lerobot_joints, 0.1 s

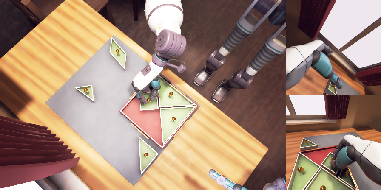R joints 28 46 -27 127 16 -74 87, 625 -216 74, 26 40 -88, 85 -53 1, 3, tips 21 42 153, 24 74 155, 9 56 79. L joints 67 50 -47 114 -138 54 -61, 785 125 314, 37 -83 -42, -82 -50 26, 119, tips 21 14 152, 30 -130 154, 6 -130 154. Torso joints 516. Camera 809 -103 977, -19 -15 -97, -64 77 1
{"right_j1.pos": 28.4, "right_j2.pos": 46.1, "right_j3.pos": -26.6, "right_j4.pos": 127.0, "right_j5.pos": 16.2, "right_j6.pos": -73.7, "right_j7.pos": 86.6, "right_grip.pos": 2, "right_thumb_x.pos": 21.2, "right_thumb_y.pos": 41.6, "right_thumb_z.pos": 153.2, "right_index_x.pos": 23.9, "right_index_y.pos": 73.5, "right_index_z.pos": 154.8, "right_middle_x.pos": 8.8, "right_middle_y.pos": 55.9, "right_middle_z.pos": 79.0, "left_j1.pos": 67.0, "left_j2.pos": 50.4, "left_j3.pos": -46.6, "left_j4.pos": 114.3, "left_j5.pos": -138.4, "left_j6.pos": 54.3, "left_j7.pos": -61.1, "left_grip.pos": 100, "left_thumb_x.pos": 21.4, "left_thumb_y.pos": 13.5, "left_thumb_z.pos": 151.9, "left_index_x.pos": 29.9, "left_index_y.pos": -129.6, "left_index_z.pos": 153.6, "left_middle_x.pos": 5.8, "left_middle_y.pos": -130.1, "left_middle_z.pos": 154.5, "t1.pos": 515.9}

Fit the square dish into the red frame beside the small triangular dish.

{"right_j1.pos": 27.3, "right_j2.pos": 46.4, "right_j3.pos": -26.4, "right_j4.pos": 127.3, "right_j5.pos": 15.7, "right_j6.pos": -73.2, "right_j7.pos": 86.9, "right_grip.pos": 0, "right_thumb_x.pos": 22.5, "right_thumb_y.pos": 49.0, "right_thumb_z.pos": 151.5, "right_index_x.pos": 25.1, "right_index_y.pos": 66.8, "right_index_z.pos": 153.2, "right_middle_x.pos": 8.8, "right_middle_y.pos": 56.0, "right_middle_z.pos": 79.0, "left_j1.pos": 67.0, "left_j2.pos": 50.4, "left_j3.pos": -46.6, "left_j4.pos": 114.3, "left_j5.pos": -138.4, "left_j6.pos": 54.3, "left_j7.pos": -61.1, "left_grip.pos": 100, "left_thumb_x.pos": 21.3, "left_thumb_y.pos": 13.5, "left_thumb_z.pos": 151.9, "left_index_x.pos": 29.9, "left_index_y.pos": -129.5, "left_index_z.pos": 153.6, "left_middle_x.pos": 5.8, "left_middle_y.pos": -130.1, "left_middle_z.pos": 154.5, "t1.pos": 515.9}
